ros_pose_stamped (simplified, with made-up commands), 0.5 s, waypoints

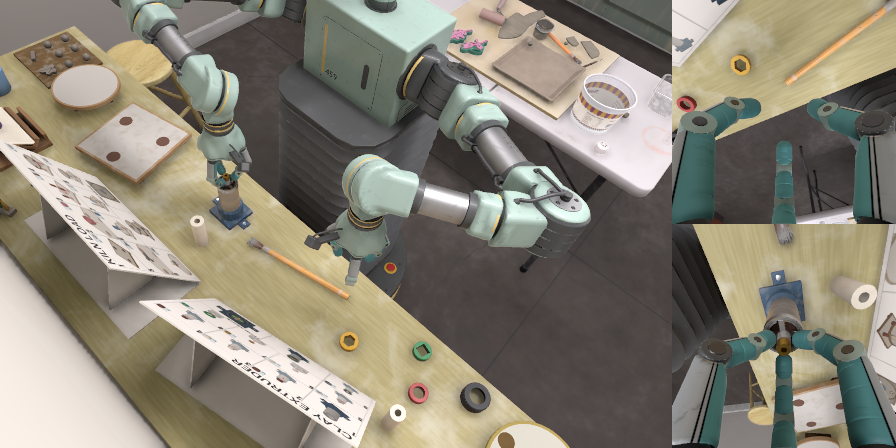R 418 -55 147, 0 0 -100, 76 -65 0, 19, tips 0 -18 147, 15 9 147, -15 9 146. L 400 300 194, 0 0 -100, 8 -100 0, 52, tips 0 34 147, 29 -17 147, -30 -17 147. Base. Camera 807 523 989, -46 -32 -83, -68 73 10
right_pose: {position: {x: 0.4176, y: -0.0553, z: 0.1468}, orientation: {x: 0.908, y: 0.419, z: 0.000, w: 0.001}}
right_gripper: {position: 0.0194}
right_thumb: {thumb_x: 0.0000, thumb_y: -0.0178, thumb_z: 0.1467}
right_index: {index_x: 0.0153, index_y: 0.0092, index_z: 0.1468}
right_middle: {middle_x: -0.0151, middle_y: 0.0087, middle_z: 0.1463}
left_pose: {position: {x: 0.4003, y: 0.2998, z: 0.1944}, orientation: {x: 0.999, y: 0.041, z: 0.000, w: 0.001}}
left_gripper: {position: 0.0521}
left_thumb: {thumb_x: 0.0000, thumb_y: 0.0341, thumb_z: 0.1467}
left_index: {index_x: 0.0295, index_y: -0.0168, index_z: 0.1469}
left_middle: {middle_x: -0.0297, middle_y: -0.0168, middle_z: 0.1469}
base: {forward: 0.0000, left: 0.0000, turn_left: 0.000}

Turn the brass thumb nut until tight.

right_pose: {position: {x: 0.4173, y: -0.0554, z: 0.1474}, orientation: {x: 0.533, y: 0.846, z: 0.000, w: 0.001}}
right_gripper: {position: 0.0182}
right_thumb: {thumb_x: 0.0000, thumb_y: -0.0159, thumb_z: 0.1467}
right_index: {index_x: 0.0134, index_y: 0.0078, index_z: 0.1467}
right_middle: {middle_x: -0.0137, middle_y: 0.0078, middle_z: 0.1463}
left_pose: {position: {x: 0.4003, y: 0.3000, z: 0.1943}, orientation: {x: 0.999, y: 0.039, z: 0.000, w: -0.002}}
left_gripper: {position: 0.0520}
left_thumb: {thumb_x: 0.0000, thumb_y: 0.0335, thumb_z: 0.1466}
left_index: {index_x: 0.0296, index_y: -0.0168, index_z: 0.1468}
left_middle: {middle_x: -0.0299, middle_y: -0.0167, middle_z: 0.1469}
base: {forward: 0.0002, left: -0.0005, turn_left: 0.000}
